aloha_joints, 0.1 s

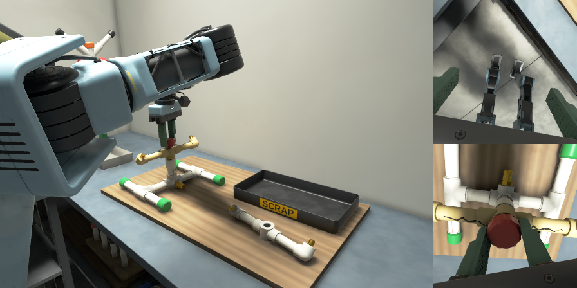R joints 129 37 -111 89 -77 79 -28, 554 -226 974, 0 0 -100, -97 25 0, 37. L joints 120 32 -78 126 103 -99 95, 351 99 1053, 0 0 -100, 0 -100 0, 110. Torso joints 434. Base. Camera -303 -540 1235, 94 17 -30, 17 -98 -4
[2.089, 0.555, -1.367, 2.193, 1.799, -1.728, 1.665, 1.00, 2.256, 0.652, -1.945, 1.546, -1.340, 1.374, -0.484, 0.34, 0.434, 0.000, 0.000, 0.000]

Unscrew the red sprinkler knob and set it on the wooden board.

[2.086, 0.553, -1.369, 2.190, 1.797, -1.727, 1.663, 1.00, 2.231, 0.659, -1.922, 1.540, -1.359, 1.386, -0.977, 0.00, 0.435, 0.000, 0.000, 0.000]
